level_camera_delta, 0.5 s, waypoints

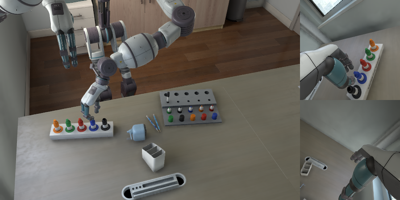R -266 565 810, 0 100 0, 25 0 -97, 119, tips 21 -14 152, 30 130 154, 6 130 155. L -270 1038 954, 1 100 -3, 56 2 83, 23, tips 21 -36 153, 33 -79 154, 9 -80 155. Camera 1932, 1 70 71, 100 -1 0

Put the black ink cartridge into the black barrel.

R501500501500500500500 L682492591499500503501t500500500i500500500m500500500
